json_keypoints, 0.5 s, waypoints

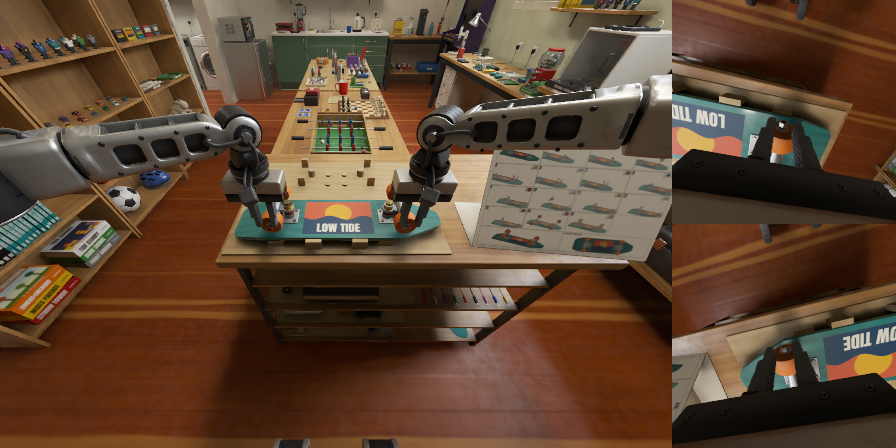R 489 -172 116, 1 0 -100, 2 100 0, 24. L 489 158 115, 0 0 -100, 1 100 0, 24. Base. Head 0 45. Camera 121 0 473, 71 0 -71, 0 -100 0
{"right": {"points": [487.8, -171.4, 236.0, 488.2, -193.6, 116.1, 489.0, -149.6, 116.0]}, "left": {"points": [489.1, 158.5, 235.3, 489.6, 180.3, 115.3, 489.2, 136.2, 115.3]}, "base": [0.0, 0.0, 0.000], "head": [-0.002, 0.786]}

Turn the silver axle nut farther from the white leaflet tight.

{"right": {"points": [487.8, -166.5, 226.0, 488.4, -175.9, 105.9, 488.6, -155.9, 106.1]}, "left": {"points": [492.3, 165.3, 225.4, 492.7, 175.2, 105.4, 492.5, 155.1, 105.5]}, "base": [0.7, 0.0, 0.000], "head": [-0.004, 0.784]}
